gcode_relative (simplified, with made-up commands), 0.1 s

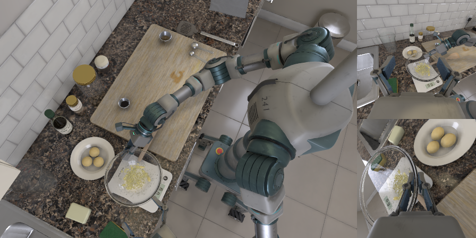R 443 330 79, 22 73 -64, 69 -58 -42, 8. L 265 472 280, 92 -32 -24, -33 -94 -1, 96. Camera 173 451 1075, 15 -33 -93, -87 -49 3

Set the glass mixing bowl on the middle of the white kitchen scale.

T1 G91 G1 X-0.9 Y0.2 Z1.0 A0.0 B0.0 C0.0 S0.0
